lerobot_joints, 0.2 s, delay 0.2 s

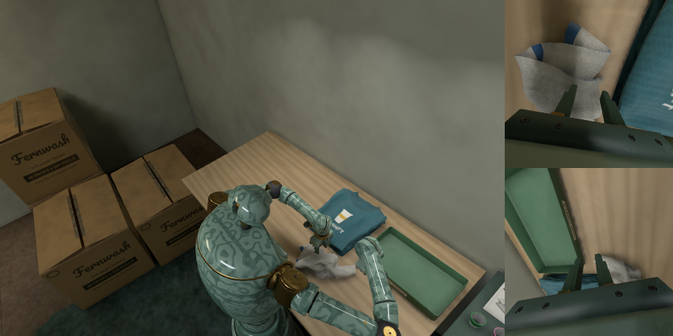R joints 71 67 -65 126 105 -107 -1, 434 -296 200, 25 1 -97, -97 -1 -25, 23. L joints 76 5 -93 89 102 -104 28, 404 -39 70, 0 1 -100, 100 0 0, 44. Torso joints 344. Base. Camera -204 -649 1428, 34 66 -67, 81 -57 -14
{"right_j1.pos": 70.7, "right_j2.pos": 67.1, "right_j3.pos": -64.7, "right_j4.pos": 125.8, "right_j5.pos": 105.1, "right_j6.pos": -107.0, "right_j7.pos": -0.9, "right_grip.pos": 21, "left_j1.pos": 76.1, "left_j2.pos": 5.3, "left_j3.pos": -93.0, "left_j4.pos": 89.4, "left_j5.pos": 102.2, "left_j6.pos": -103.8, "left_j7.pos": 28.2, "left_grip.pos": 40, "t1.pos": 344.3, "forward.pos": 0.0, "left.pos": 0.0, "turn_left.pos": 0.0}

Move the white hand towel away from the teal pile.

{"right_j1.pos": 70.2, "right_j2.pos": 68.3, "right_j3.pos": -64.0, "right_j4.pos": 124.4, "right_j5.pos": 104.9, "right_j6.pos": -105.9, "right_j7.pos": -3.8, "right_grip.pos": 21, "left_j1.pos": 74.7, "left_j2.pos": 4.4, "left_j3.pos": -93.3, "left_j4.pos": 87.7, "left_j5.pos": 100.5, "left_j6.pos": -102.8, "left_j7.pos": 27.2, "left_grip.pos": 40, "t1.pos": 344.3, "forward.pos": 0.0, "left.pos": 0.1, "turn_left.pos": 0.0}
